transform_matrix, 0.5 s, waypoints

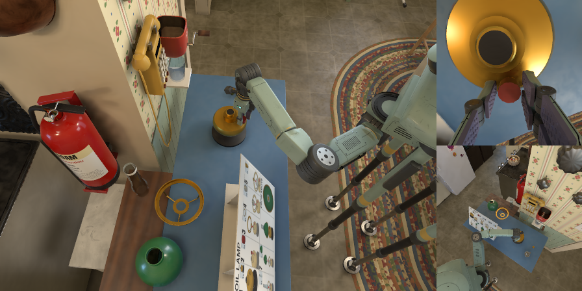R 666 186 139, 0 0 -100, 4 -100 0, 32. Base. Camera 348 817 1153, 28 -41 -87, -82 -57 0
matrix: 0.999 0.042 -0.003 0.666 0.042 -0.999 0.000 0.186 -0.003 0.000 -1.000 0.139; gripper: 0.032
base: 0.000 0.000 0.000

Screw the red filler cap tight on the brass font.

matrix: 0.989 0.147 -0.002 0.666 0.147 -0.989 0.003 0.186 -0.001 -0.004 -1.000 0.140; gripper: 0.017
